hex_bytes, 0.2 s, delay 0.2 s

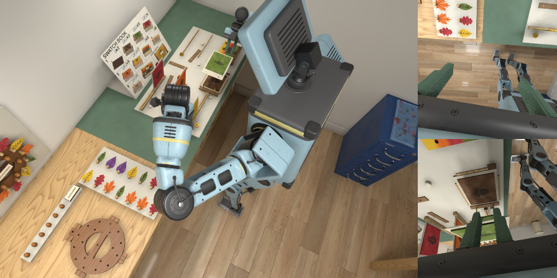R 181 1153 1132, -24 83 -50, 92 4 -39, 21. L -52 891 486, 0 100 0, 55 0 83, 110. Base. Camera 2120, 5 89 45, 100 -6 0

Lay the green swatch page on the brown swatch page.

804804802800800800FFF800800800800800800000800800800
